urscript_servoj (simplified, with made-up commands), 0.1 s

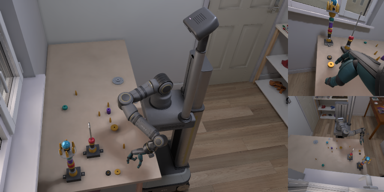R joints -14 94 79 111 -136 110 170, 302 388 103, 31 42 -85, 80 -60 0, 33, tips 12 8 104, 12 71 105, 6 36 62. Torso joints 573. Base. Camera 467 1190 1453, -17 -69 -70, -98 19 5
servoj([-0.2397, 1.6412, 1.3736, 1.9398, -2.3750, 1.9119, 2.9617])
rq_move(149)
set_thumb([0.012, 0.008, 0.104])
set_index([0.012, 0.071, 0.105])
set_middle([0.006, 0.036, 0.062])
set_torso([0.573])
set_base([0.000, 0.000, 0.0000])

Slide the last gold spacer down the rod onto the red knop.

servoj([-0.1527, 1.6595, 1.2989, 1.8276, -2.4326, 1.7482, 2.8661])
set_torso([0.572])
set_base([0.000, 0.000, -0.0001])
